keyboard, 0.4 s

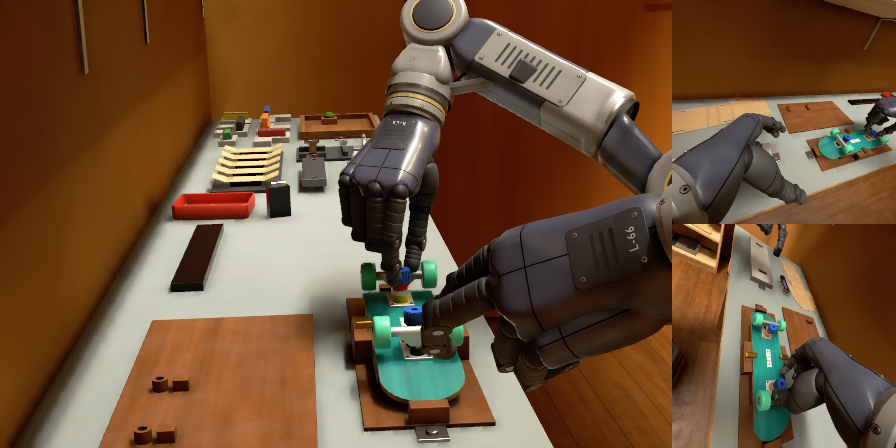R 55 269 864, 0 100 0, -50 0 -87, 13, tips 14 27 124, 15 67 126, 6 44 74, -10 40 66, -21 39 59. L 111 210 540, -3 71 71, 100 0 4, 92, tips 15 7 124, 24 -100 125, 7 -100 126, -10 -40 66, -22 -39 59. Base. Camera 331, -1 26 97, 100 3 0

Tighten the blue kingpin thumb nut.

R> a2 w2 thumb 2 0 0 index 0 -2 0
